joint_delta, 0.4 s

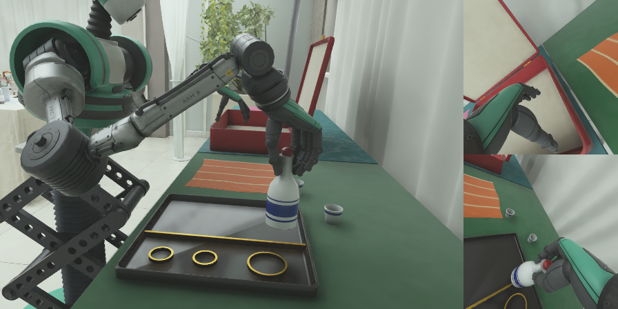R joints 45 53 -4 95 73 -90 -22, 548 -368 168, 0 0 -100, 82 57 0, 16, tips 15 29 124, 22 60 125, 4 60 124, -12 55 122, -28 58 109. L joints 7 45 26 130 50 -94 12, 440 372 127, 0 0 -100, -100 0 0, 96, tips 15 12 123, 21 -106 124, 4 -106 125, -13 -107 122, -28 -104 102. Torso joints 192. Base. Camera 450 -944 351, 0 96 -27, 100 1 4

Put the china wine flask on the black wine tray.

R415548585453550506398485t502518494i499486495m500496498r500500500l500501500 L499500501500500500499500 B500500500
